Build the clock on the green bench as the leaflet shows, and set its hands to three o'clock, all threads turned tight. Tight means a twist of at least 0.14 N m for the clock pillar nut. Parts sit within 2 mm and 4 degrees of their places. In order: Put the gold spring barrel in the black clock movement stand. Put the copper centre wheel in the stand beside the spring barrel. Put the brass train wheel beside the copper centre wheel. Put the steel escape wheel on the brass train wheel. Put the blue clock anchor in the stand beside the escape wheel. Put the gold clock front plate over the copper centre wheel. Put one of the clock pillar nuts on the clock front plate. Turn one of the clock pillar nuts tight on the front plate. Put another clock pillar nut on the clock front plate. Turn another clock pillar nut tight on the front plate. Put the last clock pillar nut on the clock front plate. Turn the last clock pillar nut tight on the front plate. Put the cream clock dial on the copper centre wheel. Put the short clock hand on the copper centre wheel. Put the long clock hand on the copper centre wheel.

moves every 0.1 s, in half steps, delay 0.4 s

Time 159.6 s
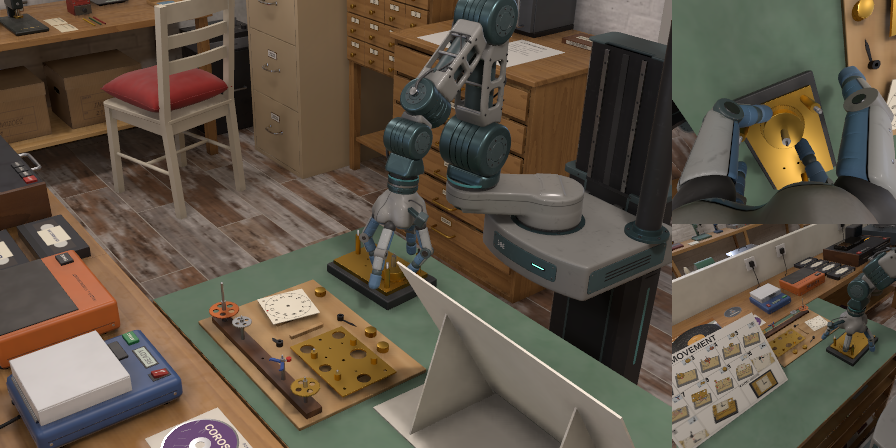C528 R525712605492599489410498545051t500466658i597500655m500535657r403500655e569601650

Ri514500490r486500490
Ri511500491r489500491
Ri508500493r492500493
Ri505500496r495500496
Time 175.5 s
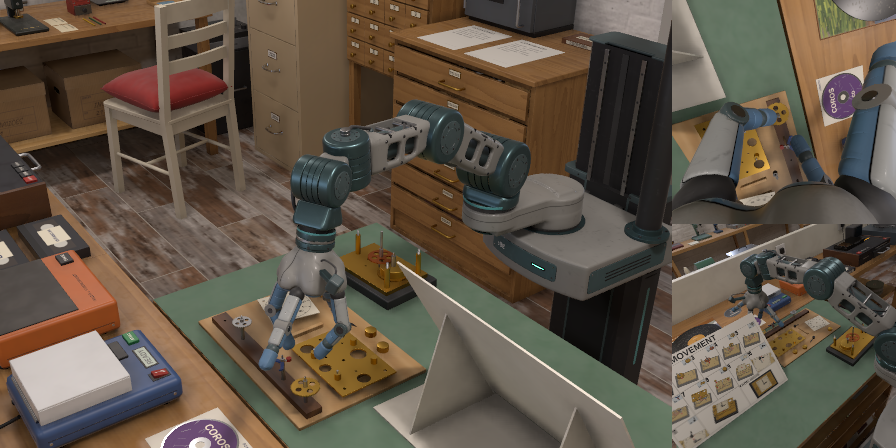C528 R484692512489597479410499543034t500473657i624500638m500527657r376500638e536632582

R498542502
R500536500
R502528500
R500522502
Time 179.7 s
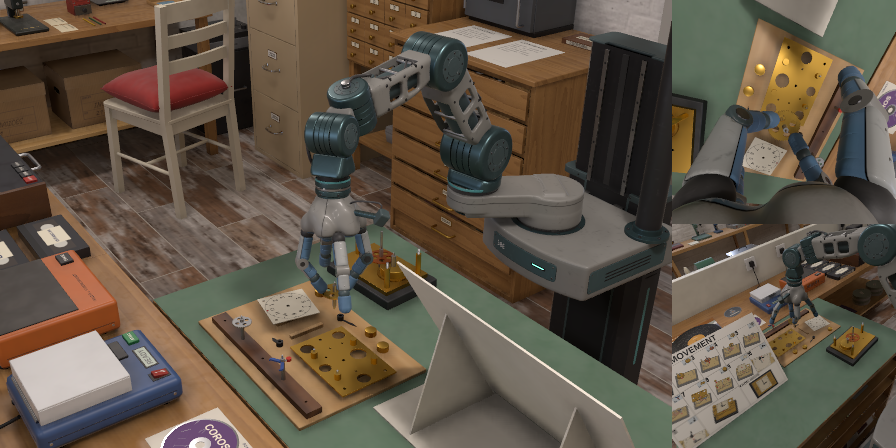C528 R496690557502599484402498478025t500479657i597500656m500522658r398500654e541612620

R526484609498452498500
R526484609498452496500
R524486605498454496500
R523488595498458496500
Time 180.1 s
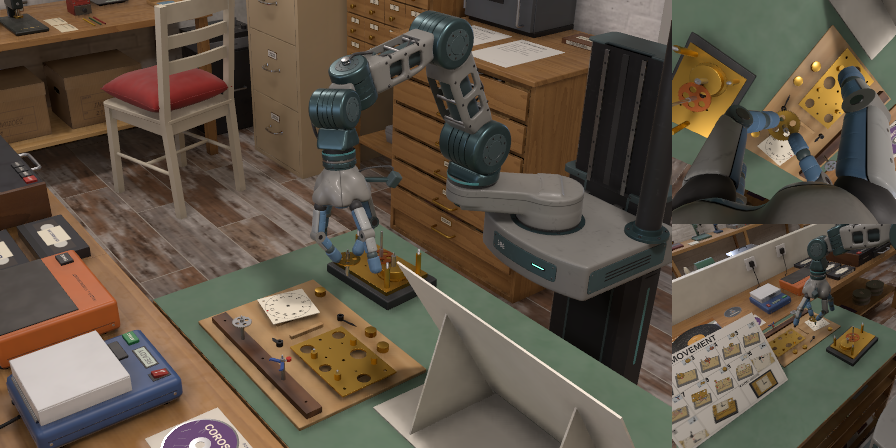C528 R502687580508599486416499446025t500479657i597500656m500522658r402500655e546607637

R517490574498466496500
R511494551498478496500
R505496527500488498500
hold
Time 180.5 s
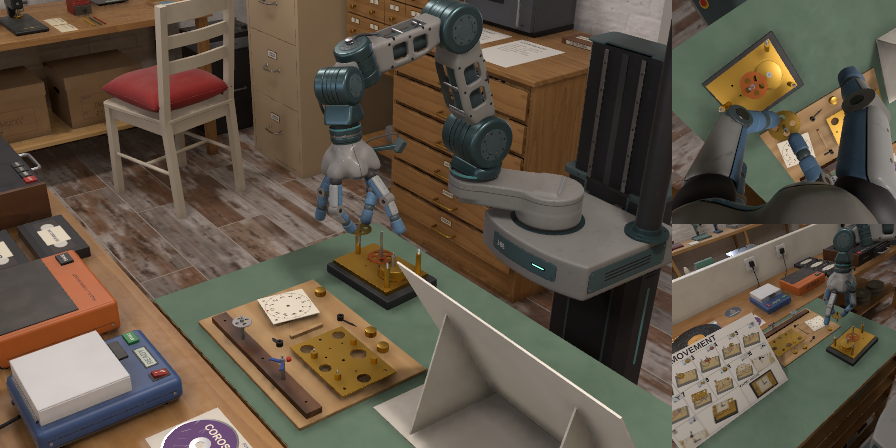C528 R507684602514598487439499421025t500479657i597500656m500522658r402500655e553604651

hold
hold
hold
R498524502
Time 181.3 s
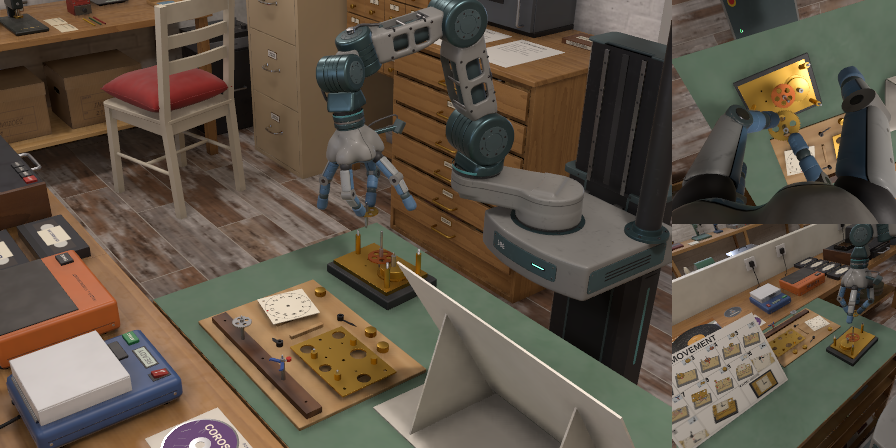C528 R510683614518598489454499411025t500479657i597500656m500522658r402500655e556603657

R502548500
R502534500e494508501
R502524500
R502518500
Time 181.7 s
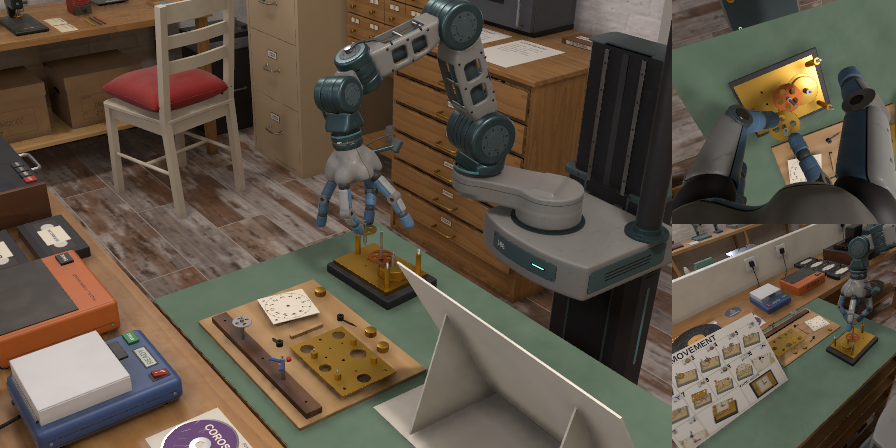C528 R509695614519598489454499411025t500479657i597500656m500522658r402500655e553605656

R502514498
R500510498
R500508500
hold
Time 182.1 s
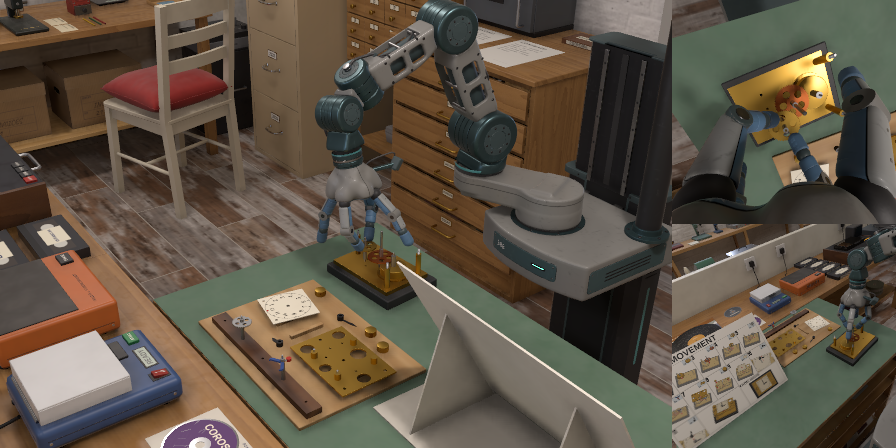C528 R510703614518598489454499411025t500479657i597500656m500522658r403500655e551606656

R500502500
hold
hold
hold
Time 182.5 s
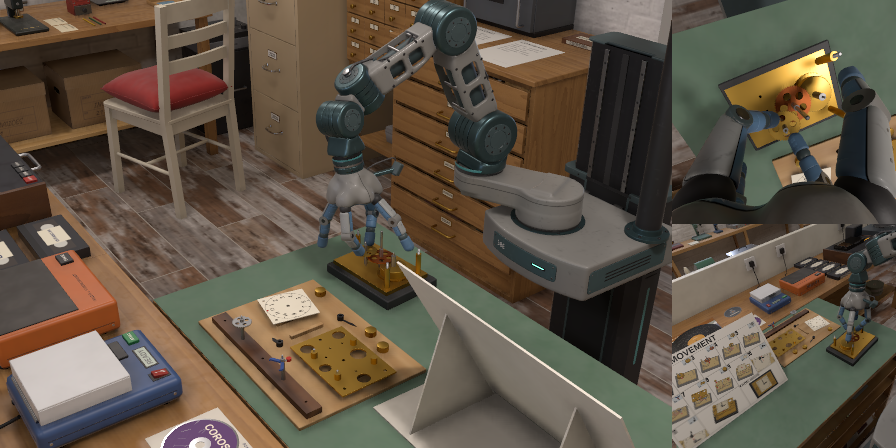C528 R510705614518598489454499411025t500479657i597500656m500522658r403500655e550607655

hold
R502500500
hold
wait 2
R500504500
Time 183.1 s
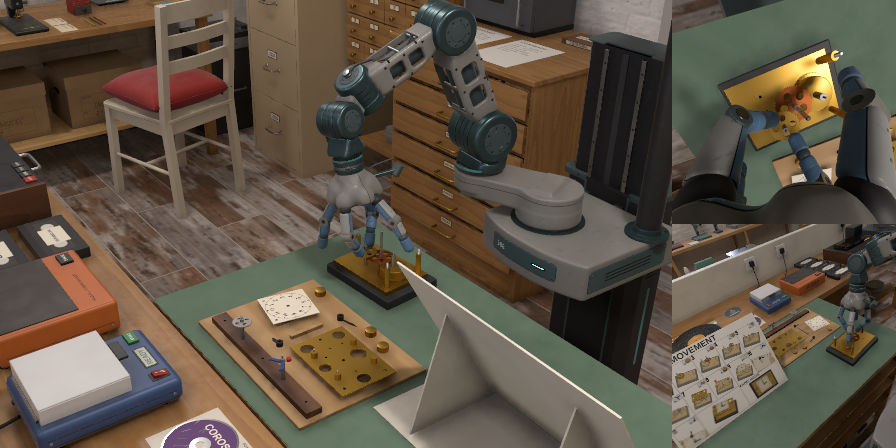C528 R510706614518598489454499411025t500479657i597500656m500522658r403500655e550607655

R500506500
hold
Rt500510495
Rt500507496i507500496m500489494r493500497
Rt500501499i518500490m500497498r482500490
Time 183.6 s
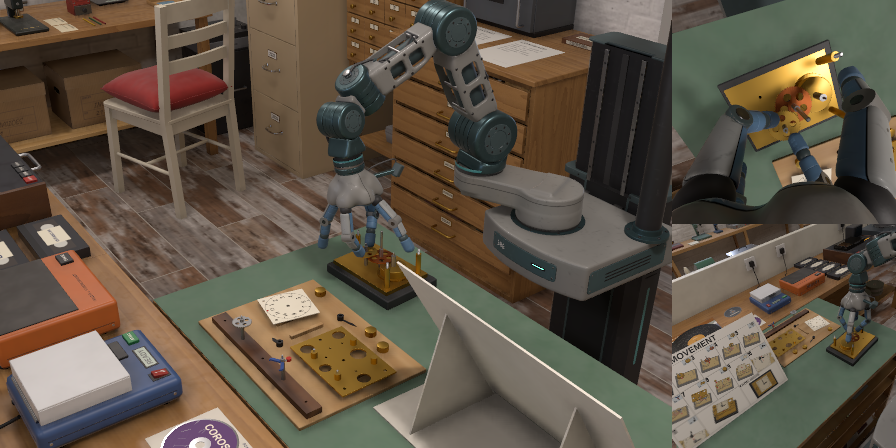C528 R510706614518598489454499411025t500479657i597500656m500522658r403500655e550607655

Rt500496500i518500489m500503499r479500487
Rt500495501i518500488m500504500r484500489
Ri512500491r489500491
Ri509500493r493500494
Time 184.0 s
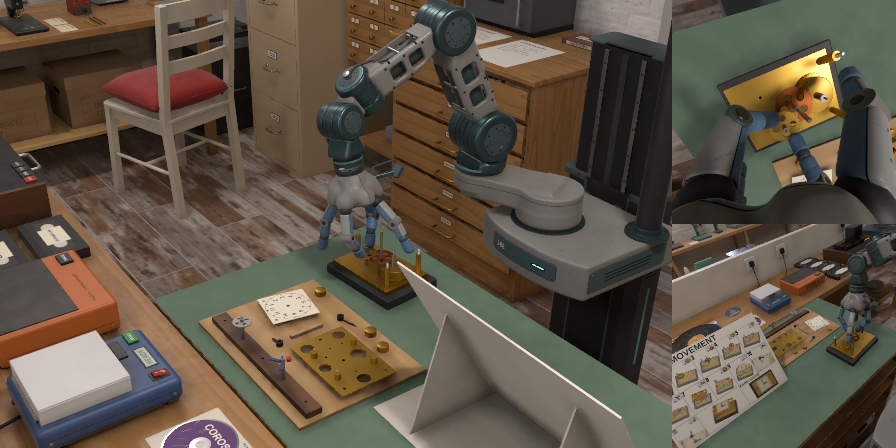C528 R510706614518598489454499411025t500479657i598500655m500522658r401500655e550607655

hold
hold
R500478500
R498456498500500502500
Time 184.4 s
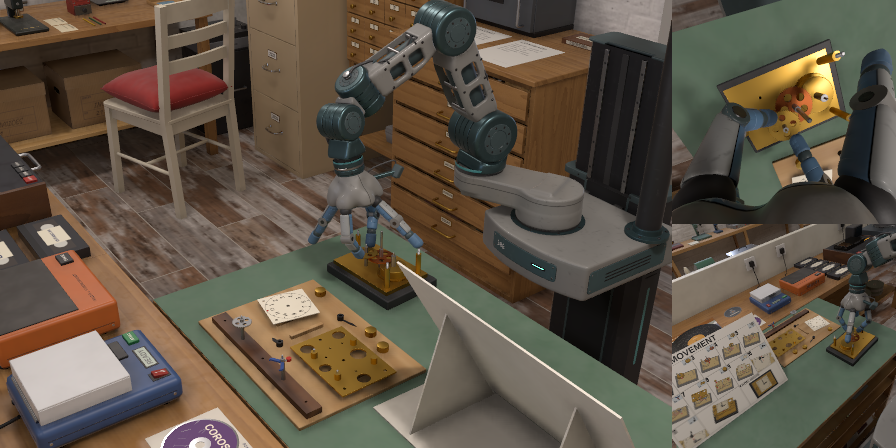C528 R510706614518598489454499411032t500474658i620500642m500525657r380500642e550607655

R492446495499498508500t500501500
R481450486501496512500t500505500m500495500
R461464462500488516500t500504498i499500500m500495498
R444480436500482520500t500504500i500500499m500496500
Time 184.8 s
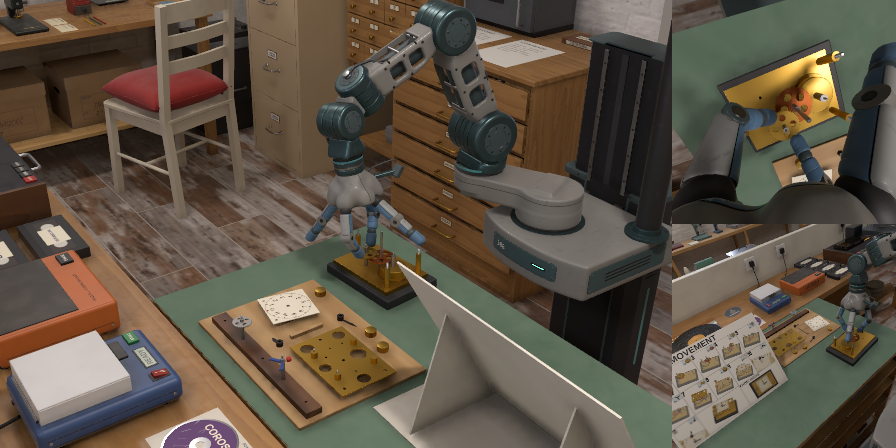C528 R510705614518598489454499411033t500474658i624500638m500526657r376500638e551606655

R435492423502478518500t500504499i499500501m500496498
R433496421503478514500t500501501i501500500m500499501
R431496421501478512500t500503499i499500501m500495499r501500501
R431496421501480512500t500499500i501500500m500502501r500500499
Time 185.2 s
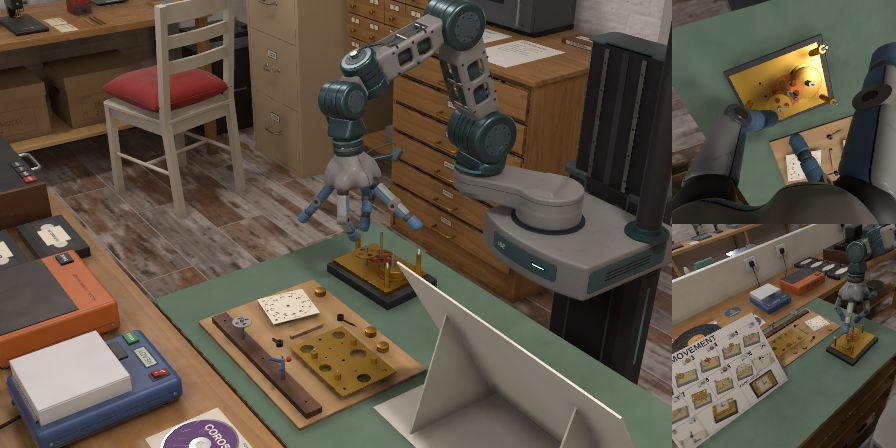C528 R506695611510599489458495409027t500477657i624500638m500523657r376500638e554605655

R431496421501480512500m500501501r500500499
R431496421501478512500t500498501r499500499
R431496423501478512500e456542436
R431496423501478512500
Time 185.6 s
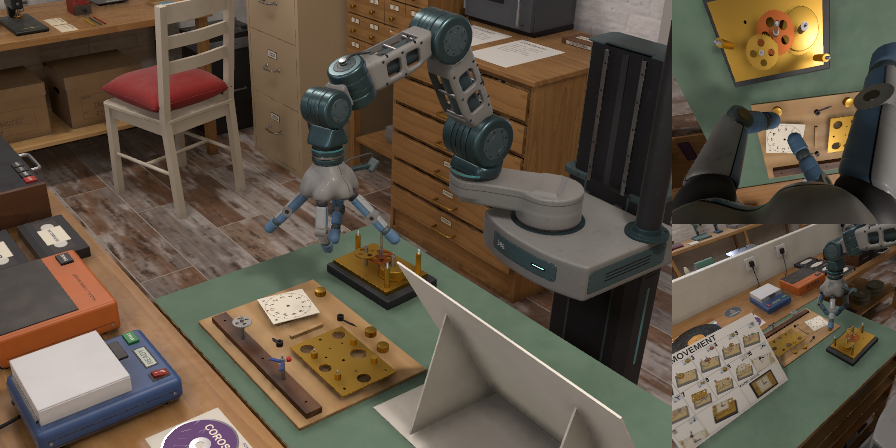C528 R492693595502600491474492404021t500480657i624500638m500520657r376500638e545609642

R431496423503476512500
R429496423505474515500
R433498425504472516500
R438496432504474518500
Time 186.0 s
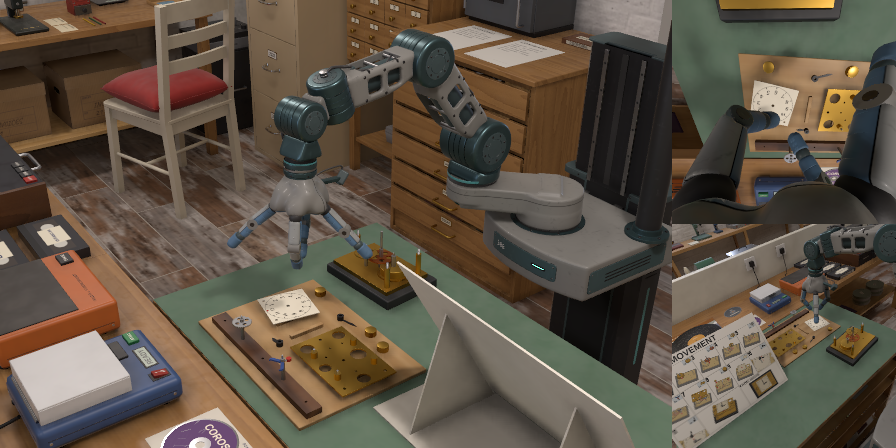C528 R477692578496600492490492401023t500479658i624500638m500521658r375500637e535616628

R451498447504478516500
R465498463505482515500
R480500482
hold
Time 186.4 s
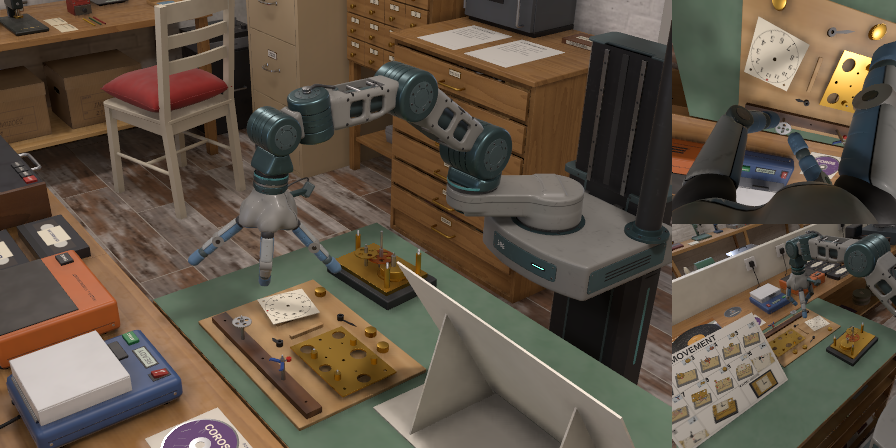C528 R463691563489599493509494401023t500479658i624500638m500521658r375500638e527627612

hold
hold
R500500500
R500510500502500500500
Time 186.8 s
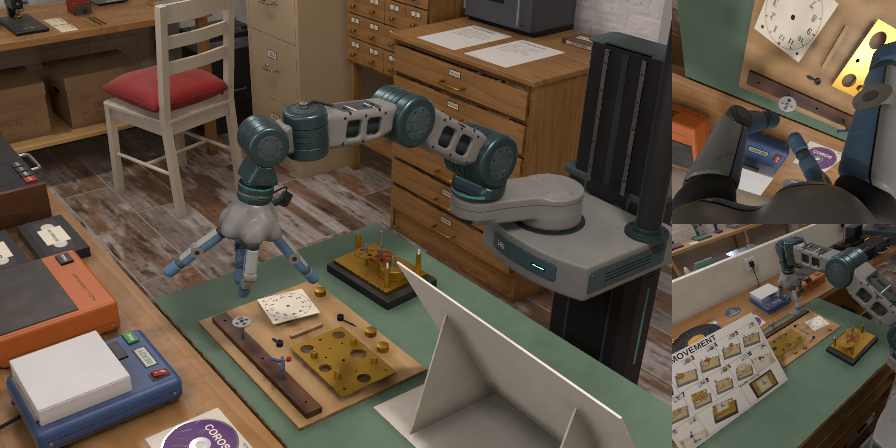C528 R455691554482598494522498403023t500479658i624500638m500521658r375500638e525632600

R500530500502500496500
R500546500505500494500
R498552502505500494500
R500548500502500496500
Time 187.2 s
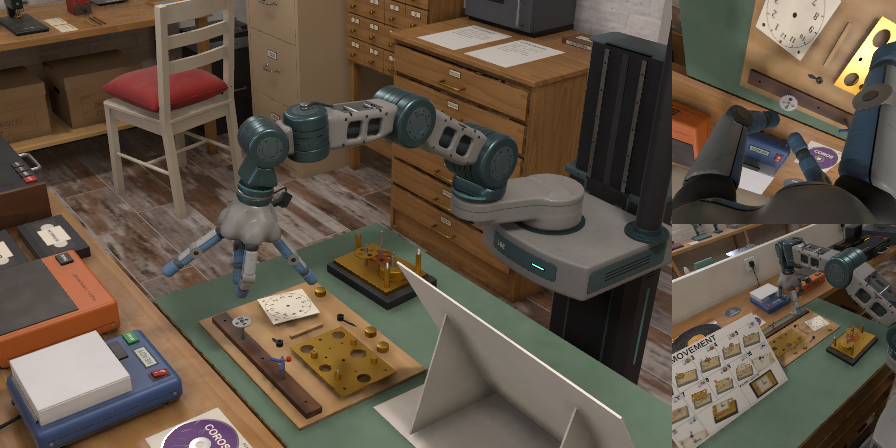C528 R454691554481598494522498402023t500479658i624500638m500521658r375500638e525632599

R500538500
R500530500
R500524498e495514508
R500518500e495514508
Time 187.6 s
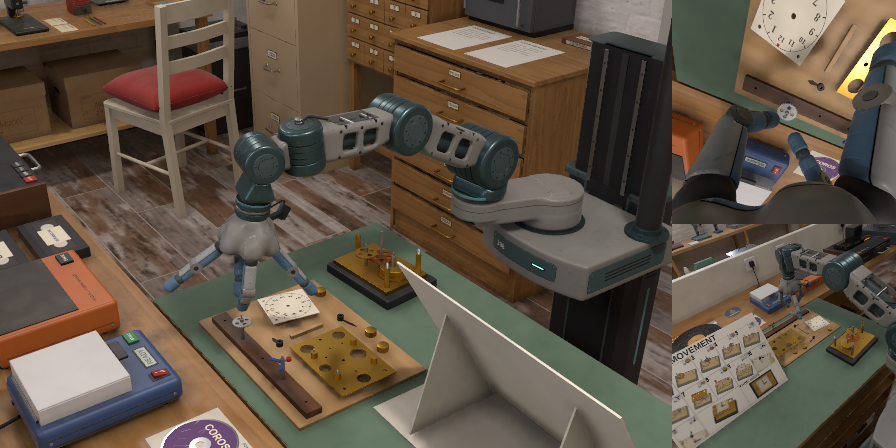C528 R454699555484599497522500402023t500479658i624500638m500521658r375500638e524636598

R500510502e498506504
Re500500502
hold
hold
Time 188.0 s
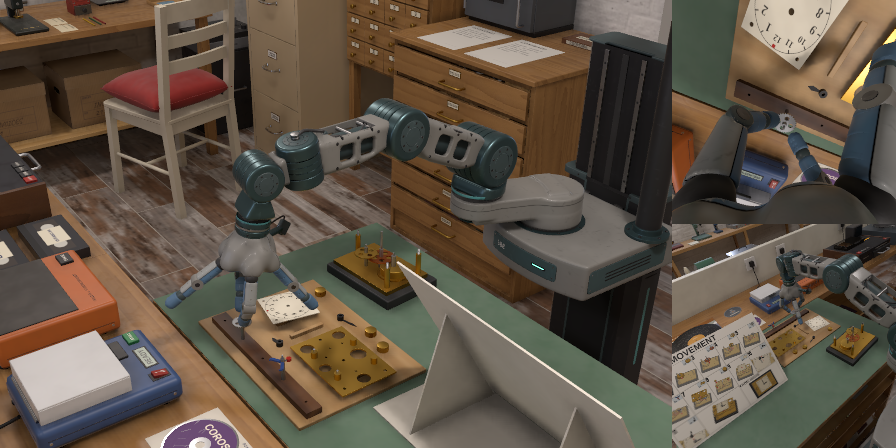C528 R454706554484599497522500402023t500479658i624500638m500521658r375500638e523638599

Rt500506500m500494500
hold
Rt500506500m500494500
Rt500506500m500494500
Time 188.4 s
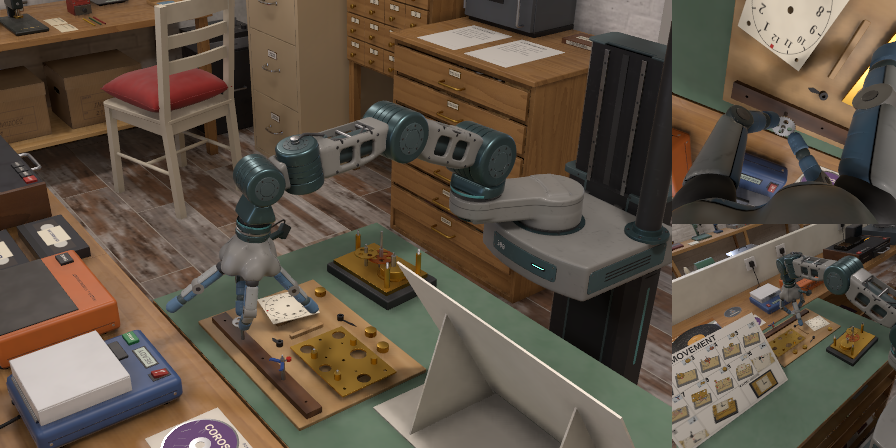C528 R455707555485599497522500402023t500479658i624500638m500521658r375500638e522639599

Rt500502499m500497499
Rt500506496i498500502m500491495r503500503
Rt500509494i494500505m500485491r507500506
Rt500511494i493500506m500483490
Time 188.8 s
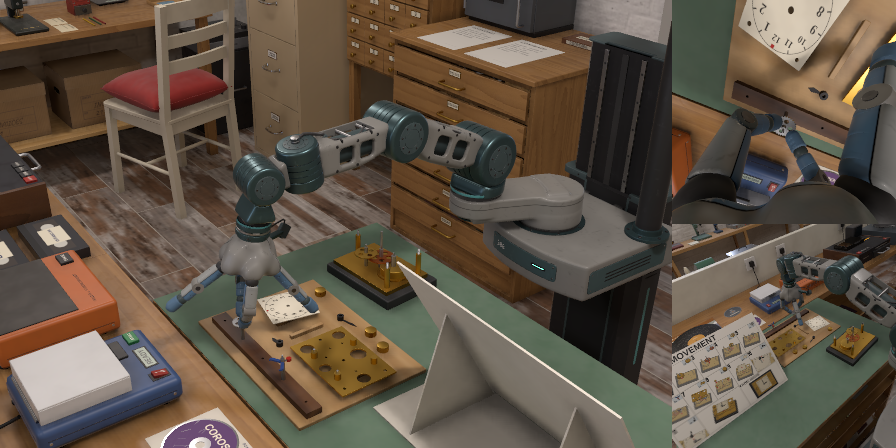C528 R454707555484599497522500402013t500484658i624500638m500516658r375500638e522639599

R500498500i493500506r507500506
R500490500i493500505r507500505
R500478500i493500505r507500505
R506462503i493500505r507500505
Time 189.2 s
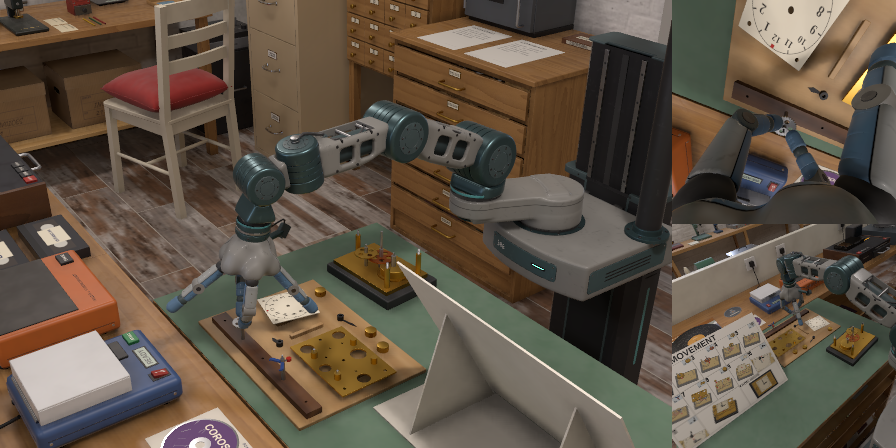C528 R454707555484599497522500402013t500485658i622500640m500517659r378500640e522639599

R510452505i493500505r507500505
R513452507i493500505r507500505
R511458507
R506474505
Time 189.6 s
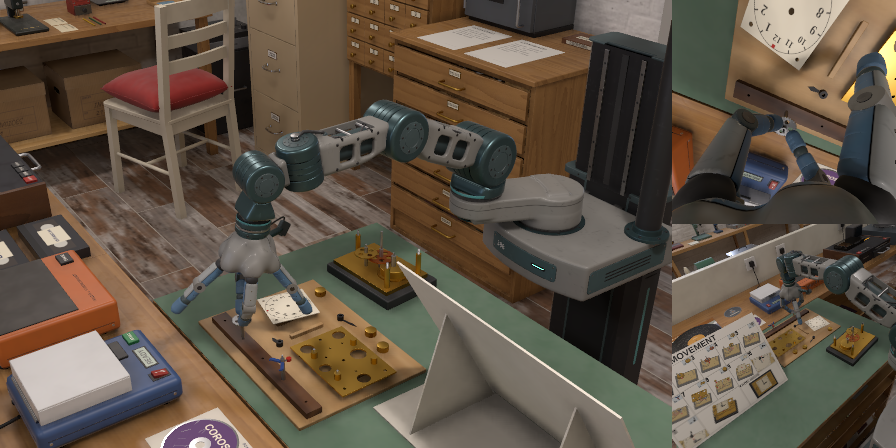C528 R454705555485599497522500402013t500485657i613500647m500517658r387500647e523638599

Ri501500499r499500499
hold
hold
Ri498500501r502500501
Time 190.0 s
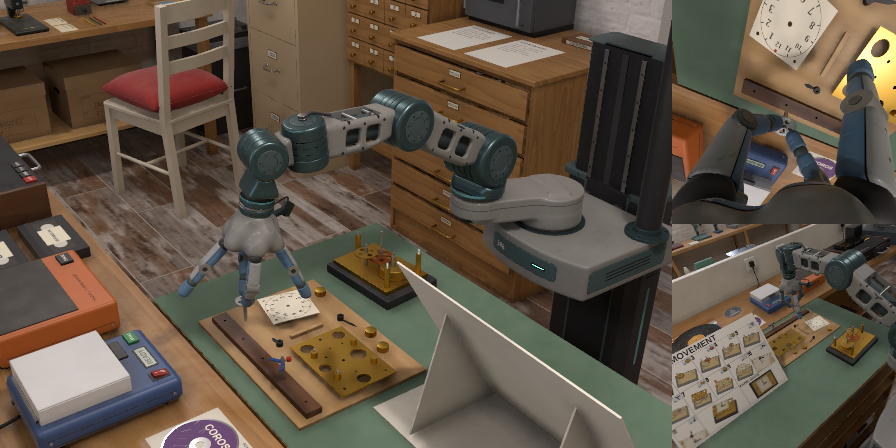C528 R457696556484599496522500402013t500485657i606500652m500517658r394500652e525633600

R509498509500508498500i496500502r504500502
R524494526498524498500
R542488548498542496500i496500502r504500502
R556484566497556494500i496500502r504500502
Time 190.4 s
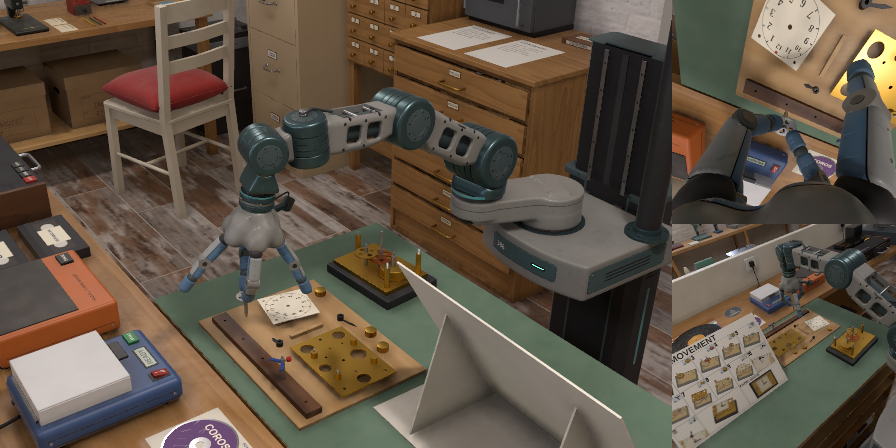C528 R457694556485599497522500402013t500485657i606500652m500517658r394500652e525633599

R563484572497564494500
R567482577499568494500
R569482577501568494500i497500501r503500501e544460568
R569484577501568494500e542466568
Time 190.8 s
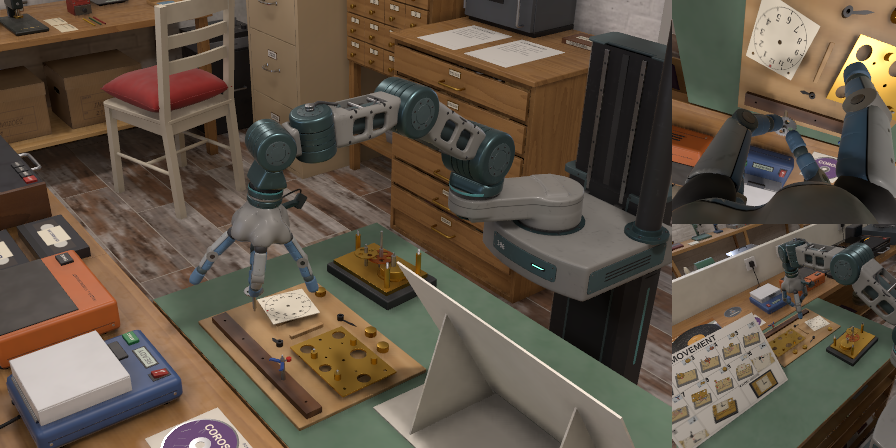C528 R461693561485599498506499400013t500485657i603500654m500517658r398500654e528628605

R569484579500568496500e544466566
R567482579500570496500
R569482577502570496500
R569482577502568498500
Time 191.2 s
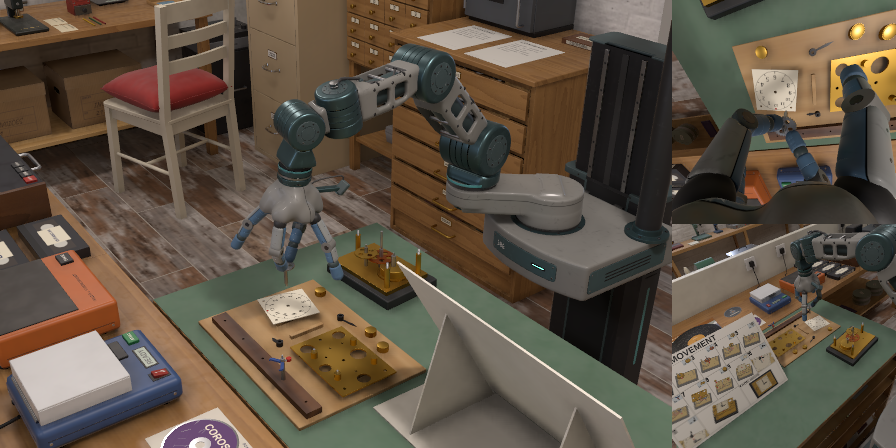C528 R475690577489599503459498409013t500485657i599500655m500517658r401500655e537617620

R569484577502568498500
R567482577504570500500
R565484575506568501500
R564484570506564501500
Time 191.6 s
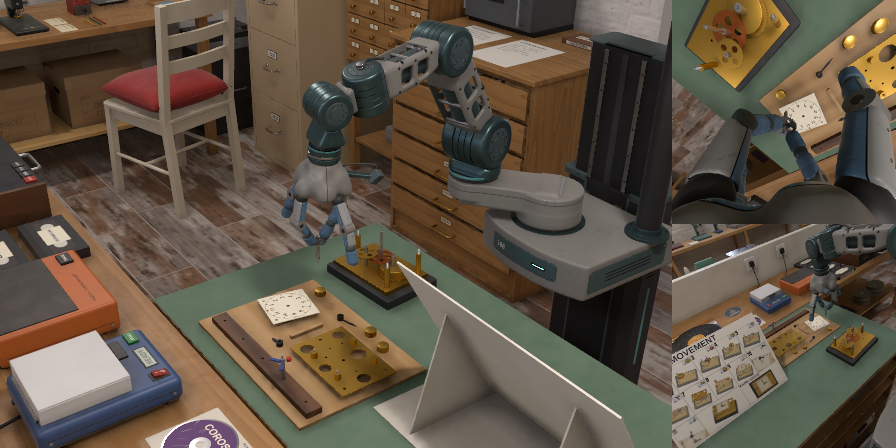C528 R489687593493599508420499440013t500485657i597500656m500517658r403500656e547610634

R554486561504554500500
R538490544504540500500
R524494526502524500500
hold
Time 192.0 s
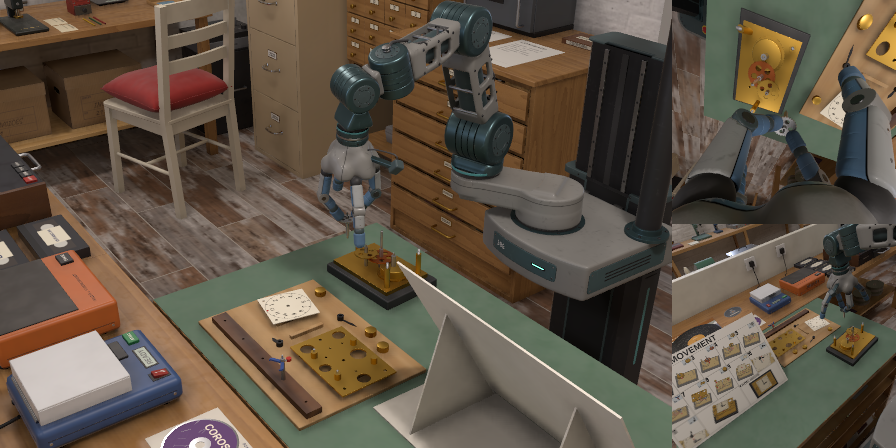C528 R504683609496599513401498485013t500485657i597500656m500517658r403500656e558605647

hold
R498500500502500498500
hold
R500500500
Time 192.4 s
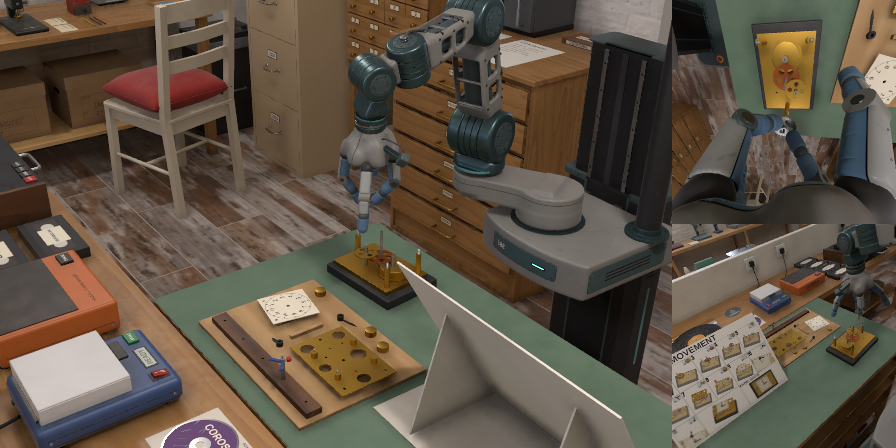C528 R512681619499599515401497515013t500485657i597500656m500517658r403500656e564602655

R500504500
R500524502
R500546502
R502562504
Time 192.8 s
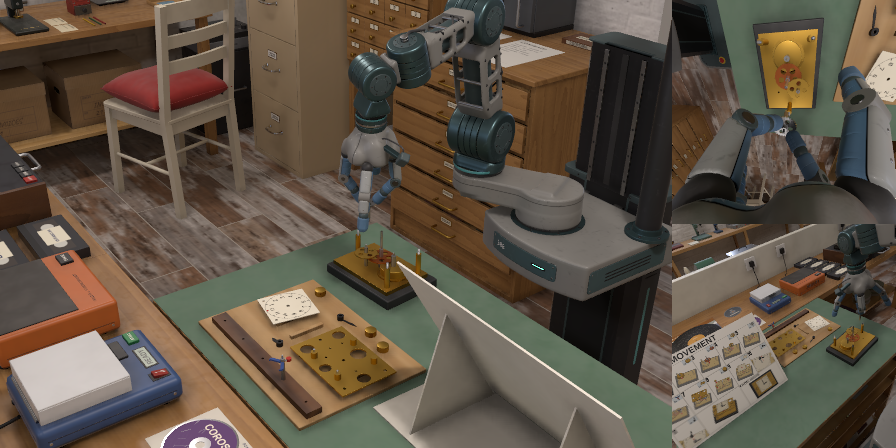C528 R513681619500599516401497516013t500485657i597500656m500517658r403500656e564602655

R502564502
R500558500
R500548500e490514497
R500536498e492514497
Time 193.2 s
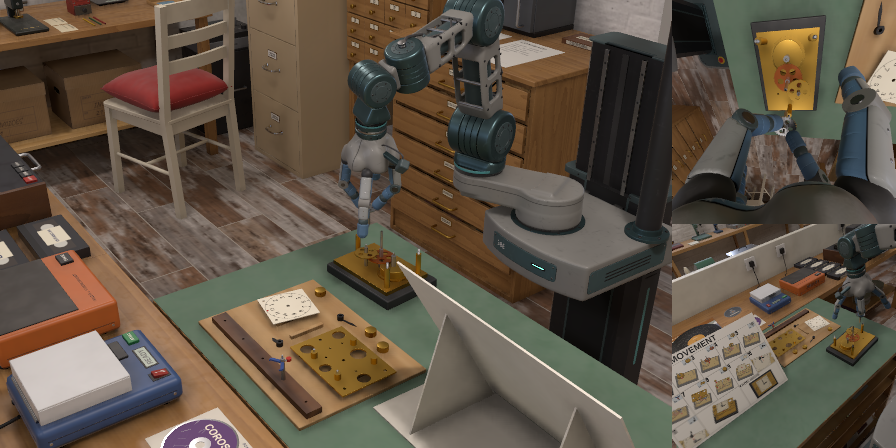C528 R513686620500599517401497516013t500485657i597500656m500517658r403500656e563603655

R500524498e494504495
R498518496e496502498
R498514498e496504498
R500510502
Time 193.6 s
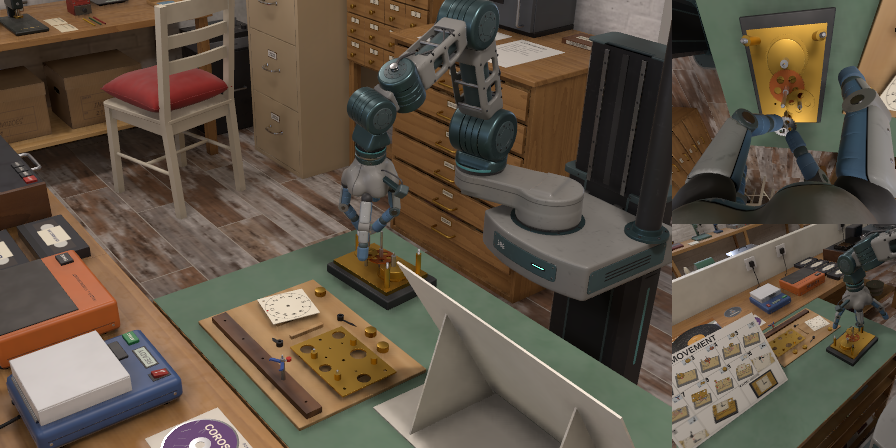C528 R513698620500599517401497516013t500485657i597500656m500517658r403500656e561605653

R500508500
hold
hold
hold
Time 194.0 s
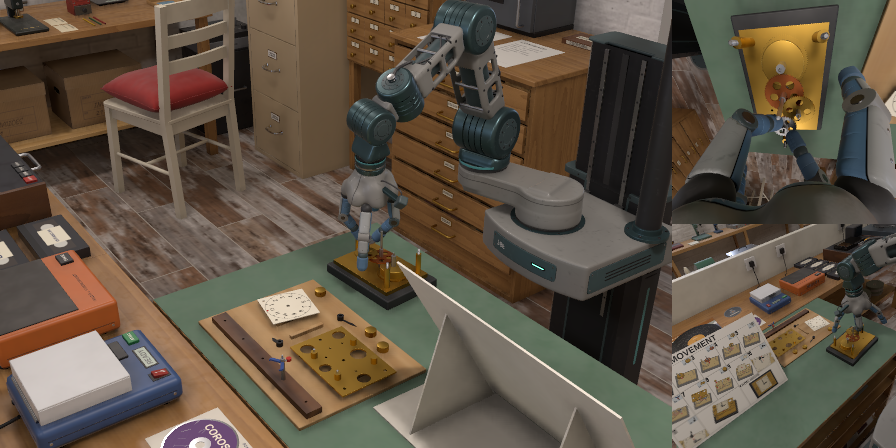C528 R512703619500599516401497516013t500485657i597500656m500517658r403500656e559606652

hold
R500504500
R500506500
hold
